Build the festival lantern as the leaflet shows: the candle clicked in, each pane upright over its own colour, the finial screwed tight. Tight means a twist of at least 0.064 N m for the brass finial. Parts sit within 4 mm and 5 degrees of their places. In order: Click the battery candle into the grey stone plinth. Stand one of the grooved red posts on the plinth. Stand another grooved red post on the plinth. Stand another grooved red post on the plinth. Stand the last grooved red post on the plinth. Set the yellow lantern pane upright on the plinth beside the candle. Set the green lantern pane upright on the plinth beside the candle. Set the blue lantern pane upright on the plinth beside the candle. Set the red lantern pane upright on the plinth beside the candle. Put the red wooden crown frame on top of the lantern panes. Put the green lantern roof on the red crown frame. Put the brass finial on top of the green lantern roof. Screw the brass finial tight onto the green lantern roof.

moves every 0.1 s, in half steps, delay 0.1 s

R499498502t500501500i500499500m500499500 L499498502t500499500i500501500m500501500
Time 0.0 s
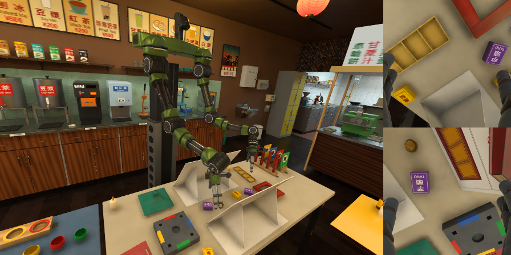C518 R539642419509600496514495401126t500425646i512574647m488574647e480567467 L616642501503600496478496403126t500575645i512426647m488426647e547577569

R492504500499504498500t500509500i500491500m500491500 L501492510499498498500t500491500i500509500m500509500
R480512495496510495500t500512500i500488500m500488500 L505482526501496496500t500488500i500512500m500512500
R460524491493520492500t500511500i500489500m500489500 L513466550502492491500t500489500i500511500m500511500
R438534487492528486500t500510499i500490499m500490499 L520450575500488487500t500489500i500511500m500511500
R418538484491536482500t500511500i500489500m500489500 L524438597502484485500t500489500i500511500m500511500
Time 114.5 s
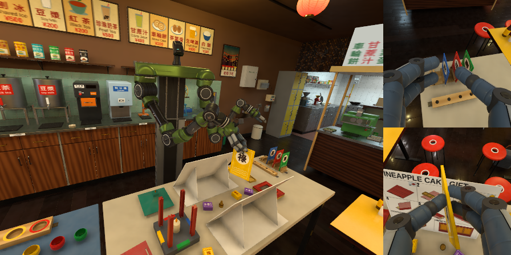C518 R561576417547563438425491434000t500493644i512507646m488508645e471593485 L650575557581556518522500402020t500519645i512482647m488482646e555617565

B507459434
B506463441
B506468448
B505473456
B504479465
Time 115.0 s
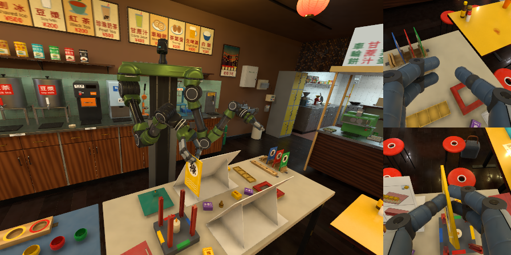C518 R504576390532563429412491453000t500493644i512507646m488508645e433593477 L623575506583556499498500400020t500519645i512482647m488482646e533617536

B503484475
B502490484
hold
hold
hold
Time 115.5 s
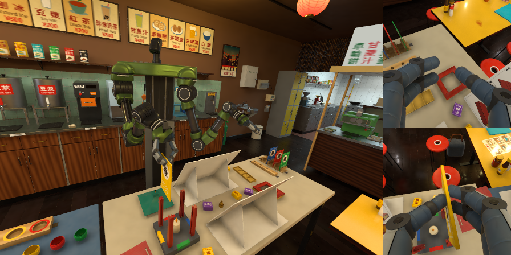C518 R482576384525563427409491461000t500493644i512507646m488508645e419593477 L611575490583556492490500401020t500519645i512482647m488482646e524617527

R502518506 B500500500
R498538507
R494556508
R496560507
R500558506
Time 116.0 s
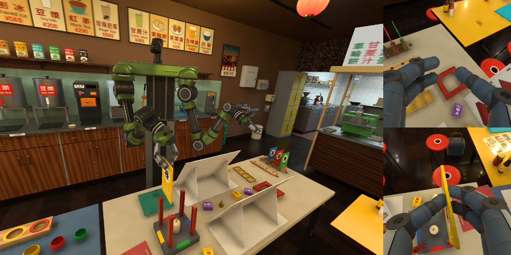C518 R483581385525563427408491461000t500493644i512507646m488508645e418596479 L611575490582556491490500401020t500519645i512482647m488482646e524617527

R501554504
R499538502
R497520503500498500500
hold
hold
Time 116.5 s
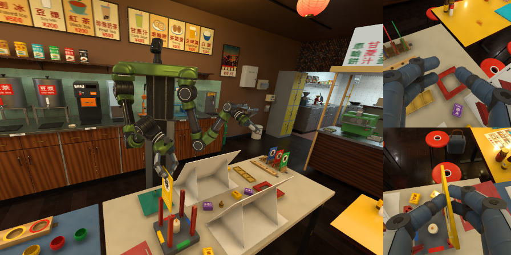C518 R484591385525563427409491460000t500493644i512507646m488508645e416600483 L612576490582556491490500401020t500519645i512482647m488482646e524617527

hold
R499498502
hold
R494500502
R492504502
R492508502
R494510502
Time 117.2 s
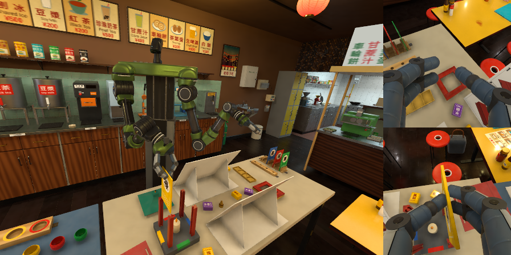C518 R483592385526563427409491460000t500493644i512507646m488508645e415600483 L612576490582556491490500401020t500519645i512482647m488482646e524617527

R496510501t500525485
R499512502500498500500
R499512502
R499512502
hold
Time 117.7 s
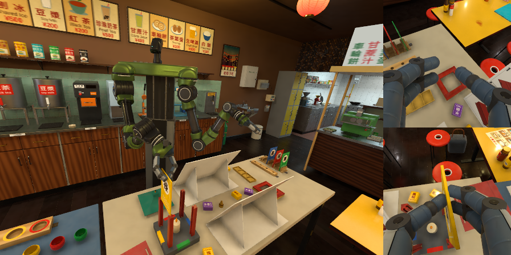C518 R483594385526563427409491459000t500493644i512507646m488508645e415601484 L612576490582556491490500401020t500519645i512482647m488482646e524617527

hold
hold
hold
R497516503
R497536503
R497564503
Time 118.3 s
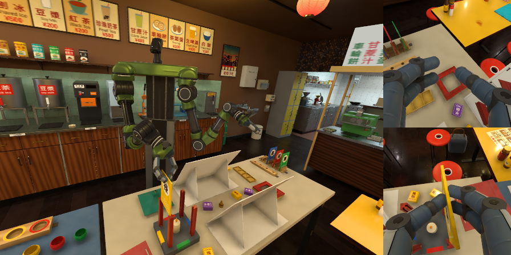C518 R483596385526563427409491459000t500493644i512507646m488508645e414601484 L612576490582556491490500401020t500519645i512482647m488482646e524617527

R496582501
R496596501
R497602503
R497604503
R497602503499502498500
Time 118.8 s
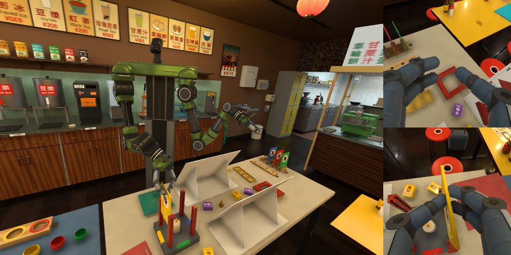C518 R483613385526563427409491459000t500493644i512507646m488508645e412605489 L611576490582556491490500401020t500519645i512482647m488482646e524617527

R497592503
R497576503
R499556502
R499540502t500525486i500474485m500476486
hold
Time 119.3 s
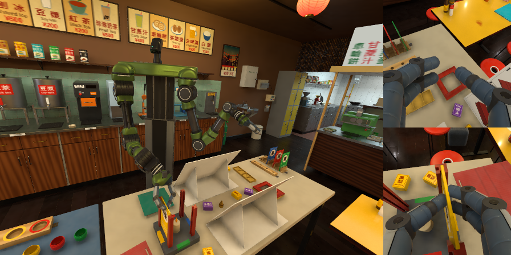C518 R483631385526563427409491460000t500493644i512507646m488508645e409608493 L612575490582556491490500401020t500519645i512482647m488482646e524617527

R497510503
hold
hold
hold
Rt500513494i500486494m500487494
R499502502t500499500i500499500m500499500
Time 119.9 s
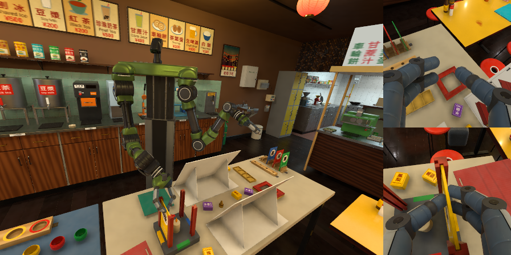C518 R483634385526563427409491460000t500493644i512507646m488508645e409609493 L611575490582556491490500401020t500519645i512482647m488482646e524617527

Rt500499500i500501500m500501500
Rt500498500i500503500m500503500
Rt500497500i500504500m500504500
R498496501t500493500i500508500m500507500
R498480501t500493500
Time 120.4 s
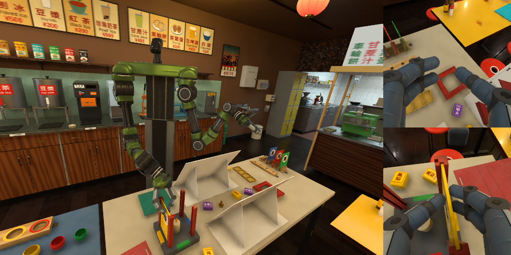C518 R483634385526563427409491460005t500489645i512511647m488511646e409609493 L612576490582556491490500401020t500519645i512482647m488482646e524617527

R497460503
R497430503i500502500m500502501
R499406502t500497501i500503500m500503501
R498388501
R498386501
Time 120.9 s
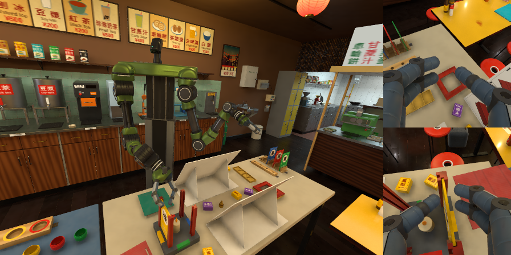C518 R483623385526563427409491460019t500482645i512518647m488518647e410608492 L611575490582556491490500401020t500519645i512482647m488482646e524617527

R499404502
R497426503t500499500
R497456503
hold
hold
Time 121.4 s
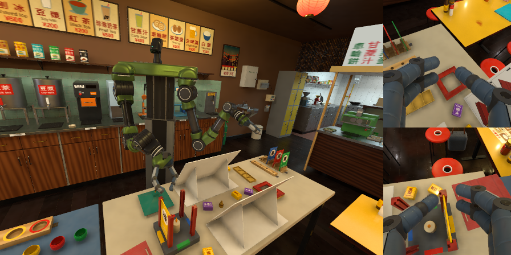C518 R483607385526563427409491460022t500480646i512519647m488519647e412605488 L612576490582556491490500401020t500519645i512482647m488482646e524617527

R499496502
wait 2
B500501501
B500504507
B500510515
B499516523
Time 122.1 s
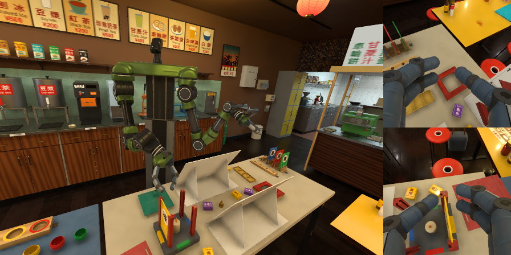C518 R484606385527563427409491459022t500480646i512519647m488519647e414604487 L612575491583556492491500400020t500519645i512482647m488482646e525617527

B499521530
B499526537
B498531545
B498536552
B497540558
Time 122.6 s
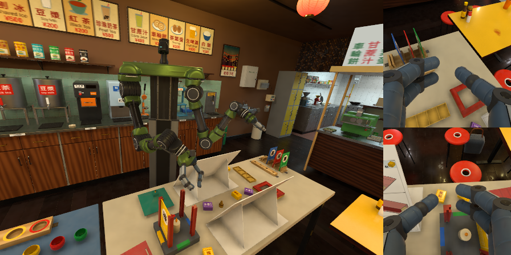C518 R516606393535563431415491449022t500480646i512519647m488519647e434604486 L631575513583556502503500400020t500519645i512482647m488482646e539617538

B497543563
B496547568
B496550573
B495553577
B495555581
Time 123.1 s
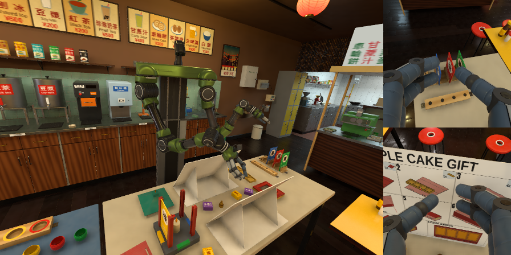C518 R576606418551563441429491430022t500480646i512519647m488519647e474604489 L659575563580556522526500404020t500519645i512482647m488482646e564617566

B495556583
B495557584
B494558585
B494559586
B494558585
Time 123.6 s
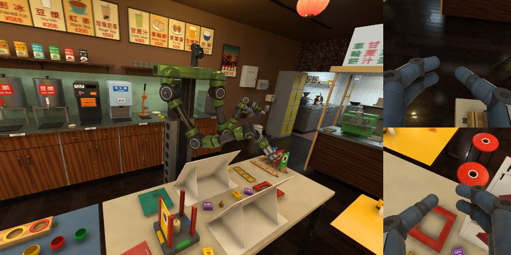C518 R641606471566563459454491412022t500480646i512519647m488519647e522604508 L676576633570556545554500416020t500519645i512482647m488482646e585617608

B495557584
B495556582
B495554579
B496551575
B496548571
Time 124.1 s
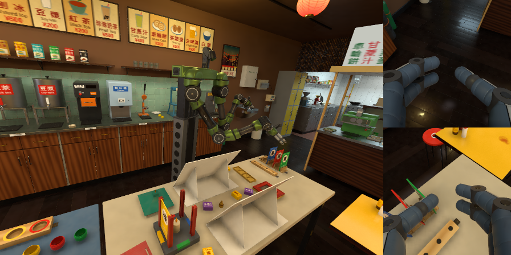C518 R687606541575563481483491402022t500480646i512519647m488519647e562604540 L671576707553556564577500436020t500519645i512482647m488482646e592617654

B496545567
B497542561
B498538555
B498534549
B498529542
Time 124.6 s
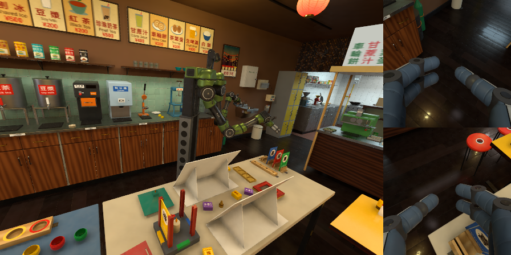C518 R706606603578563499506491401022t500480646i512519647m488519647e586604572 L652576760536556574590499456020t500519645i512482647m488482646e587617690

B499524535
B499518527
B499513520
B500508512
hold
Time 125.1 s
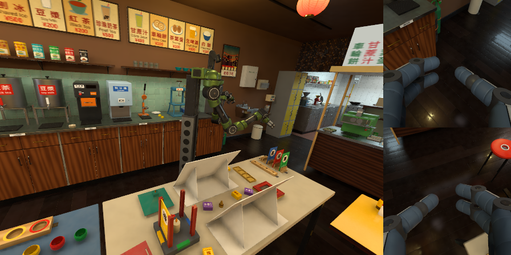C518 R710606636577563509518491402022t500480646i512519647m488519647e594604591 L637576785527556578595499468020t500519645i512482647m488482646e582617708

hold
hold
hold
hold
R497500482500498500500
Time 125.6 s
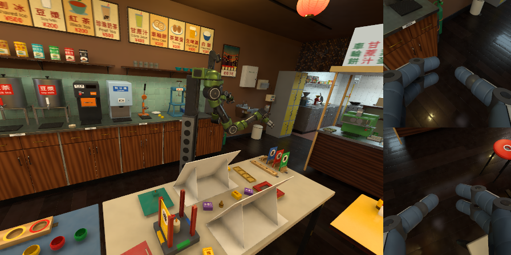C518 R711606638577563510519491402022t500480646i512519647m488519647e595604592 L636575786526556579595500468020t500519645i512482647m488482646e581617709

R496504457
R496510422500494500500
R495514397500492500500
R493518377501492502500
R493518369501492502500
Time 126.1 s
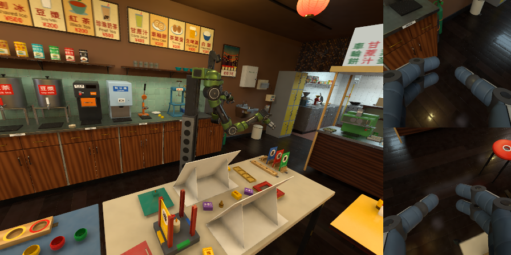C518 R710608628577563512522491403022t500480646i512519647m488519647e594606587 L636576787526556578595500468020t500519645i512482647m488482646e581617709

R492518367501490502500
R490520365501490502500
R489520364501490502500 L498498499
R489520364501490502500
R489520364502490499500
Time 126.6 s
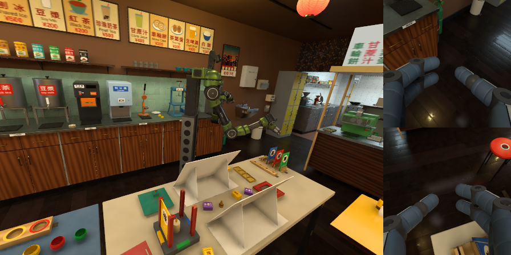C518 R709612601575564517529492404022t500480646i512519647m488519647e592608575 L636576787526556578595500468020t500519645i512482647m488482646e581617709

R489520364502492499500
R487522364500492500500
R485522365501492502500
R485526365501490502500
R484528367501490502500
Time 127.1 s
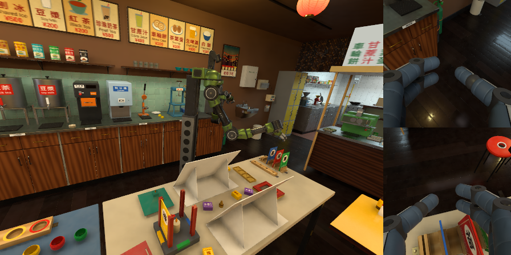C518 R707617573574564523535493407022t500480646i512519647m488519647e593607563 L636575787526556578595500468020t500519645i512482647m488482646e581617709

R486530381500490500500
R485532400500492500500
R490534430
R492534459501496502500
R496524480
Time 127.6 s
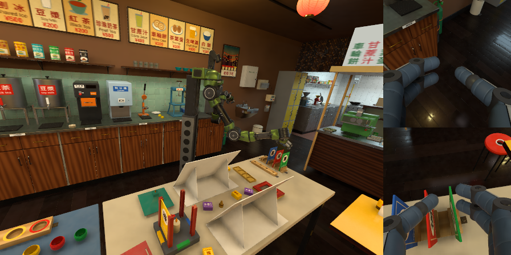C518 R705623550572564528541494409022t500480646i512519647m488519647e594603553 L636575786526556579595500468020t500519645i512482647m488482646e581617709

hold
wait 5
R498500501
hold
hold
R499512502
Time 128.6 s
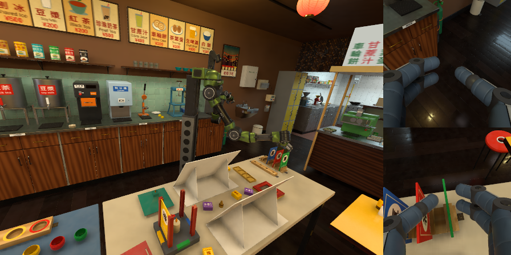C518 R705627548571564529542494409022t500480646i512519647m488519647e595602551 L636575786526556579595500468020t500519645i512482647m488482646e581617709

R501528502499502498500
R506546505
R509556503t500505500i500495500m500495500
R507554504t500506500i500494500
R504546501t500506500i500494500m500494500
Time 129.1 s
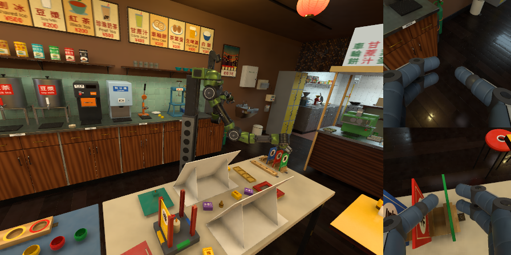C518 R706633548572564528541494409020t500481646i512519647m488518647e595602552 L636575786526556579595500468020t500519645i512482647m488482646e581617709

R500528500t500506500i500494500m500494500
Rt500506500i500494500m500494500
Rt500506500i500494500m500494500
Rt500506500i500494500m500494500
R498500501t500506497i500495498m500495498
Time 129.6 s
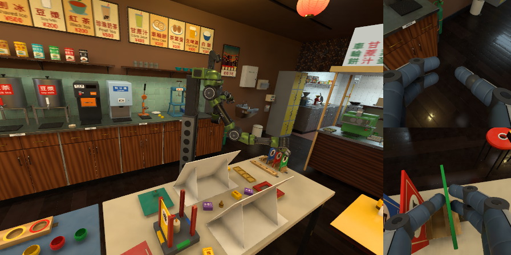C518 R707639548572564528541494409002t500490646i512510647m488510647e595602552 L636575786526556579595500468020t500519645i512482647m488482646e581617709

Rt500517490i500487493m500487493
Rt500526483i500479488m500478488
Rt500528481i500477487m500476486
hold
R498496499t500527483
R498486499m500476487
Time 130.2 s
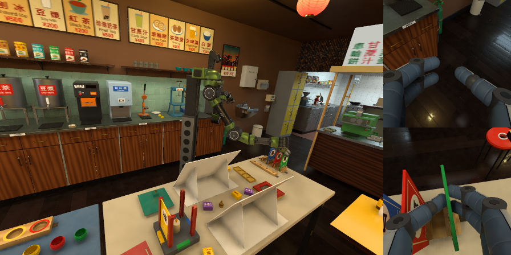C518 R707640549572564528541494409000t500493644i512507646m488508646e595602552 L636575786526556579595500468020t500519645i512482647m488482646e581617709

R498470499
R498448499
R498434501
R496434501
R496444501
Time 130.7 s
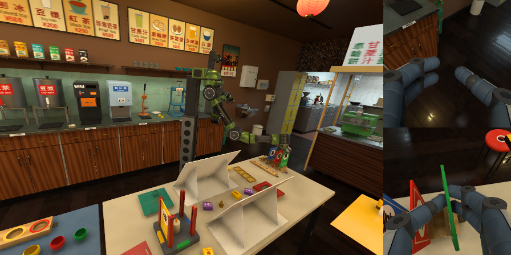C518 R707632548572564528541493409000t500493644i512507646m488508646e595602552 L636575786526556579595500468020t500519645i512482647m488482646e581617709

R496464499
R498480499502500499500
hold
hold
hold
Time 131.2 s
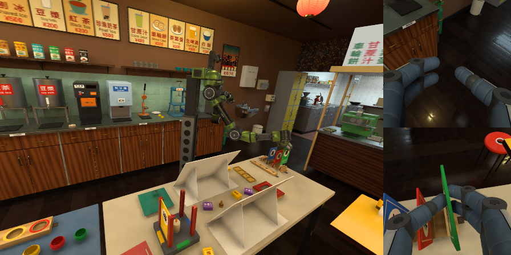C518 R707626549572564528541494409000t500493644i512507646m488508646e596602552 L636575786526556579595500468020t500519645i512482647m488482646e581617709

R495480497
R492462494500504500500
R483452484500512500500
R469458474500520500500
R450462456500530500500
R434464440500538500500
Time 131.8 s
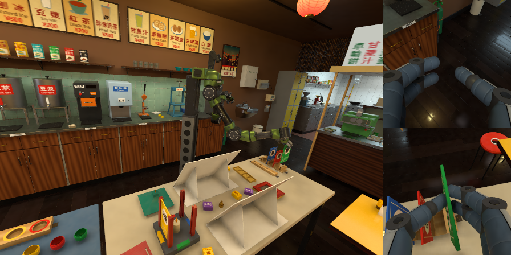C518 R705620546573564524536494407000t500493644i512507646m488508646e594603552 L636575786526556579595500468020t500519645i512482647m488482646e581617709

R420466428500546500500
R412468420500548500500
R404472416500550500500
R404474414500550500500
R401476412499550498500
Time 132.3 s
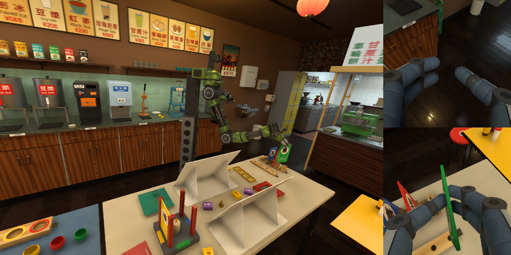C518 R690613531577564501506494400000t500493644i512507646m488508646e580611553 L636575786526556579595500468020t500519645i512482647m488482646e581617709

R399476413499550498500
R399476411500548500500t500526484m500475486
R397476412500550500500
R397478412500550500500
R397480412500550500500
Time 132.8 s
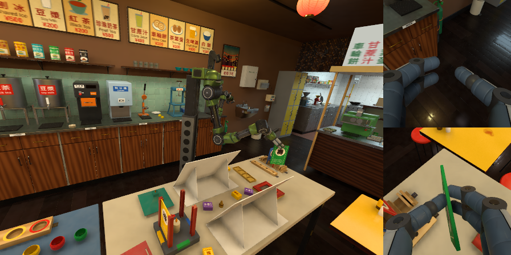C518 R669608512572564474471494404000t500493644i512507646m488508646e567617556 L636575786526556579595500468020t500519645i512482647m488482646e581617709

R397480412500550500500
R397478412500550500500
R397480412500550500500
R397478412498550501500
R395480412498550501500
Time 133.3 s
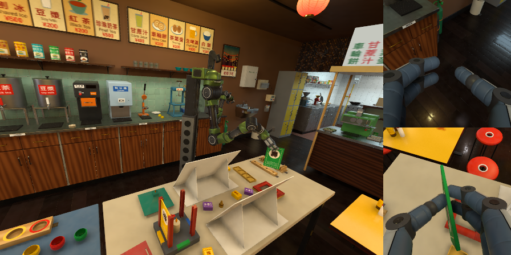C518 R648604493559564451439495421000t500493644i512507646m488508646e558619558 L636575786526556579595500468020t500519645i512482647m488482646e582617709

R395480412498550501500
R398478415500548500500
R405480419500546500500
R420484434500538500500
R440488451498530501500
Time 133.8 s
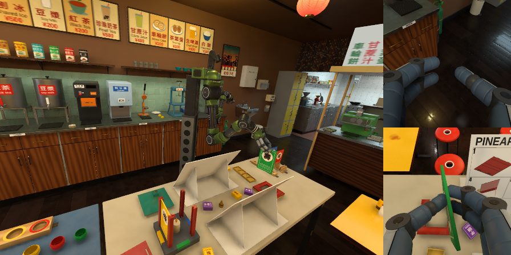C518 R627600474539564434416495446000t500493644i512507646m488508646e555619557 L636575786526556579595500468020t500519645i512482647m488482646e582617709

R464492471
hold
R493498496500504500500
hold
hold
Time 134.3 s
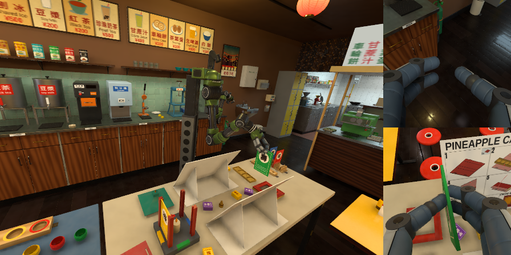C518 R619599468529564429410494457000t500493644i512507646m488508646e554619555 L636575786526556579595500468020t500519645i512482647m488482646e582617709

hold
B502499497
B507498488
B510497481
B508498485
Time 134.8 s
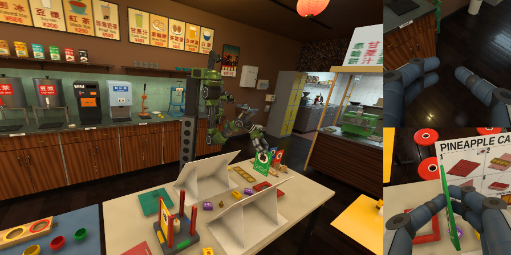C518 R616598465527564428408494460000t500493644i512507646m488508646e554619555 L641575784528556578594499466020t500519645i512482647m488482646e584617708

Rt500525485i500477487m500475485
hold
hold
hold
hold
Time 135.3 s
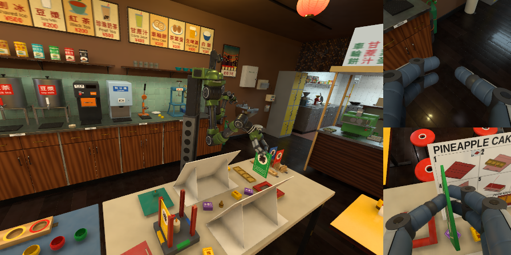C518 R615598463526564428408494462000t500493644i512507646m488508646e554619553 L645575781530556577594499465020t500519645i512482647m488482646e587617706

hold
hold
hold
hold
R494496500
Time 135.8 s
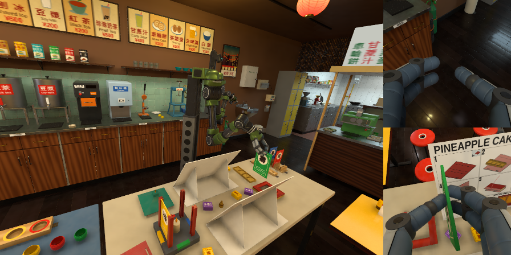C518 R615599463526564428408494462000t500493644i512507646m488508646e554619553 L645575780529556577594500465020t500519645i512482647m488482646e587617706

R482496489500506500500
R467494474500512500500
R443490454500524500500
R419484438500532500500
R403480426500538500500
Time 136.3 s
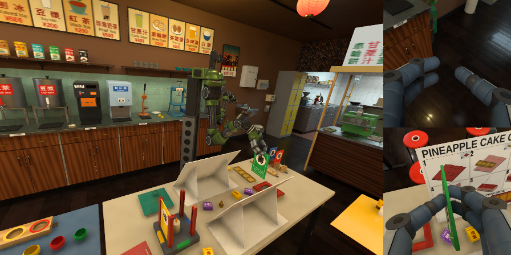C518 R609598458520564426405494469000t500493644i512507646m488508646e554619552 L645575781530556577594500465020t500519645i512482647m488482646e587617706

R393478421500540500500
R390480418500542500500
R390478418500542500500
R390478418500544500500
R390478418498544501500
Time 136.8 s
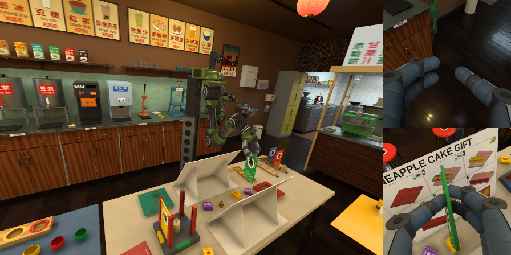C518 R587594441499565424400495497000t500493644i512507646m488508646e552617544 L645575781530556577594500465020t500519645i512482647m488482646e587617706

R390478418498544501500
R390478418498542501500 L498500501
R390476418500542500500
R389478420501542502500
R389478420501542502500
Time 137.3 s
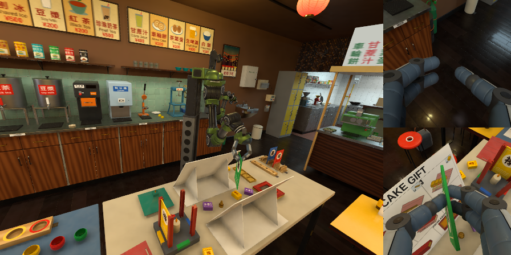C518 R564590423475564428404495528000t500493644i512507646m488508646e551612532 L645575780530556577594500465020t500519645i512482647m488482646e587617706

R387478421498542501500
R389478420498542501500
R387478421498542501500
R387480421500542500500
R387480421500544500500
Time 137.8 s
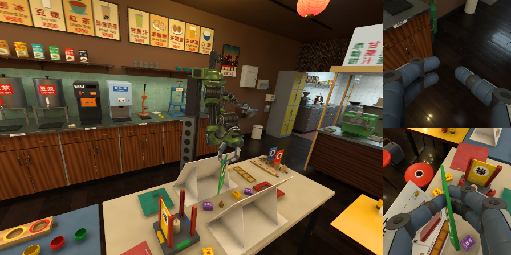C518 R541586406455564438417494555000t500493644i512507646m488508646e547604518 L645575780530556577594500465020t500519645i512482647m488482646e587617705

R387482421498544501500
R386484423498544501500
R386488423498544501500t500524486i500476486m500475485
R387490427500544500500
R397496434500542500500
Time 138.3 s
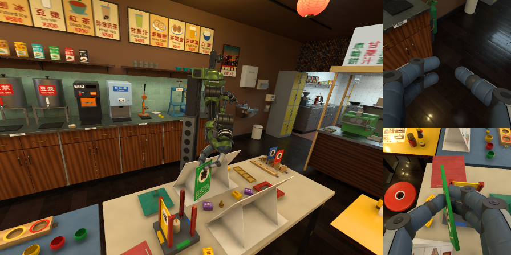C518 R517583390438565456438494579000t500493644i512507646m488508646e542591504 L645575780530556577594500465020t500519645i512482647m488482646e587617705

R413502444498538501500
R434516459498530501500
R457530473498522501500
R475542486
R488546495498506501500
